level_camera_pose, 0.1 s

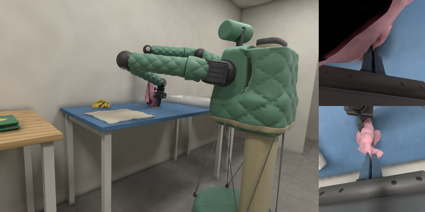R -107 -67 1692, 6 100 -7, -72 0 -69, 3. L 1 223 1616, -9 98 19, 91 0 41, 4. Base. Camera 1040, 1 14 99, 100 -4 0
R473483673506600493428500431003 L500556654491598519591500541004 B500500500

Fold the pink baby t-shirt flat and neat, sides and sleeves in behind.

R473482673506600493428500431000 L501555654491598519591500541002
